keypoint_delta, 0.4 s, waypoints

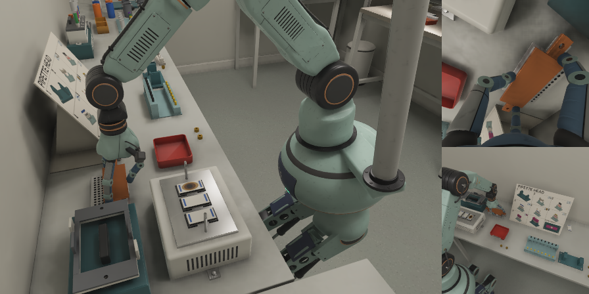R -240 545 618, 0 100 0, -95 0 -30, 98, tips 0 -7 146, 68 42 145, -71 43 144. Base. Camera 587, 0 59 81, 100 0 0

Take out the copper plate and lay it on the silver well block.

R501501499485501497513500505t500515491i482487505m510492504 B500500500
